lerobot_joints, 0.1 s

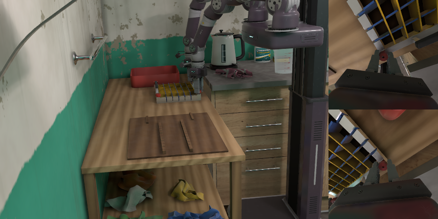R joints 43 60 32 72 0 16 167, 355 -464 53, 0 0 -100, -49 -87 0, 25. L joints -52 71 25 52 0 32 -167, 354 -188 53, 0 0 -100, -62 -78 0, 25. Torso joints 916. Base. Camera 630 1738 571, -5 -95 -30, -100 7 -6
{"right_j1.pos": 42.9, "right_j2.pos": 60.0, "right_j3.pos": 31.7, "right_j4.pos": 72.5, "right_j5.pos": -0.2, "right_j6.pos": 15.9, "right_j7.pos": 166.8, "right_grip.pos": 27, "left_j1.pos": -52.0, "left_j2.pos": 71.0, "left_j3.pos": 25.5, "left_j4.pos": 51.7, "left_j5.pos": 0.0, "left_j6.pos": 32.0, "left_j7.pos": -166.6, "left_grip.pos": 26, "t1.pos": 915.9, "forward.pos": 0.0, "left.pos": 0.0, "turn_left.pos": 0.0}

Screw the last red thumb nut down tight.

{"right_j1.pos": 42.8, "right_j2.pos": 60.1, "right_j3.pos": 31.6, "right_j4.pos": 72.8, "right_j5.pos": -1.3, "right_j6.pos": 15.6, "right_j7.pos": 140.8, "right_grip.pos": 42, "left_j1.pos": -51.9, "left_j2.pos": 71.0, "left_j3.pos": 25.4, "left_j4.pos": 51.7, "left_j5.pos": 0.2, "left_j6.pos": 32.1, "left_j7.pos": -140.0, "left_grip.pos": 42, "t1.pos": 915.9, "forward.pos": 0.1, "left.pos": 0.0, "turn_left.pos": 0.0}
